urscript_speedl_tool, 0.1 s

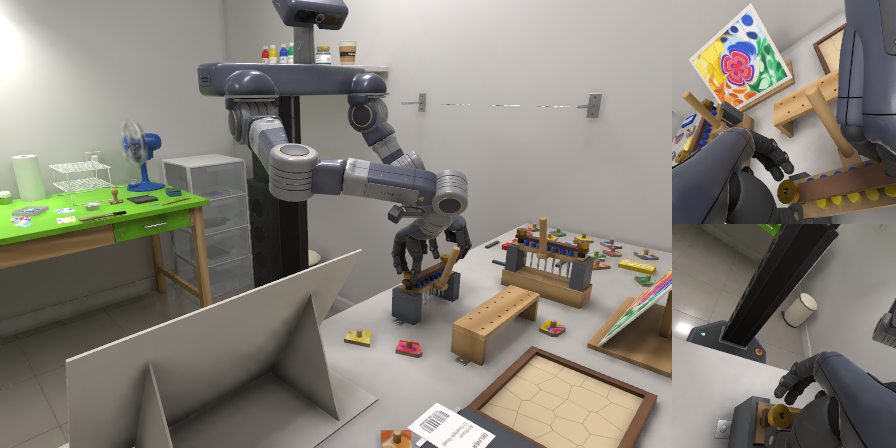R 160 395 910, 0 100 1, -37 -1 93, 31, tips 15 24 124, 23 70 125, 6 70 125, -10 40 66, -22 39 59. L 269 394 1008, 0 100 -1, -87 0 49, 31, tips 15 -24 124, 24 -70 126, 7 -70 125, -10 -40 66, -21 -39 60. Base. Camera 509, 0 29 96, 100 1 0

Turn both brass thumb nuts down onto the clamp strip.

speedl(in_tool([0.000, 0.000, 0.000, 0.00, 0.00, 0.00]), a=5) # right
rq_move(189) # right
set_thumb([0.000, 0.040, 0.000]) # right
set_index([0.000, -0.038, 0.000]) # right
set_middle([0.000, -0.030, 0.000]) # right
set_ring([0.000, 0.000, 0.000]) # right
set_little([0.000, 0.000, 0.000]) # right
speedl(in_tool([-0.003, -0.003, 0.003, 0.00, 0.00, 0.00]), a=5) # left
rq_move(192) # left
set_thumb([0.000, -0.030, 0.000]) # left
set_index([0.000, 0.040, 0.000]) # left
set_middle([0.000, 0.030, 0.000]) # left
set_ring([0.000, 0.000, 0.000]) # left
set_little([0.000, 0.000, 0.000]) # left
set_base([0.000, 0.000, 0.00])
